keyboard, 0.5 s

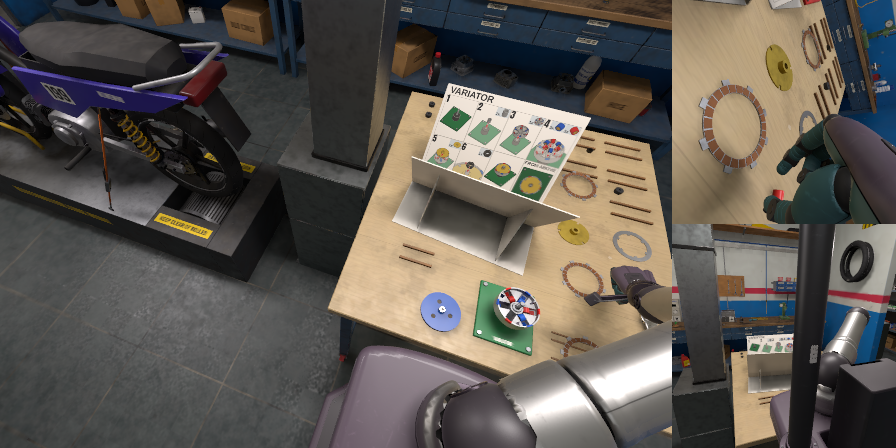R 748 833 305, 44 89 -9, 18 1 98, 12, tips 15 28 125, 16 66 126, 6 43 75, -10 40 66, -21 39 59. Base. Camera 909, 0 85 53, 100 0 0

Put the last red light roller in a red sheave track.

> d45 f12 w8 q15 l6
